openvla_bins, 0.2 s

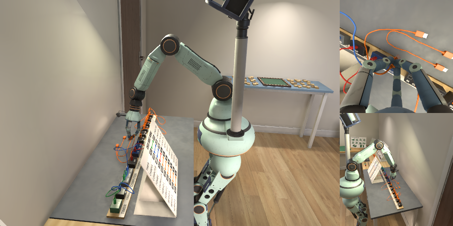R -237 134 1505, -17 98 8, 17 -5 98, 5, tips 0 -15 147, 1 0 145, -13 10 147. Base. Camera 843, 4 -91 -41

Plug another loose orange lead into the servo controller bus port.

134 124 125 122 100 88 0 128 130 128 127 127 127 130 127 127 128 128 128
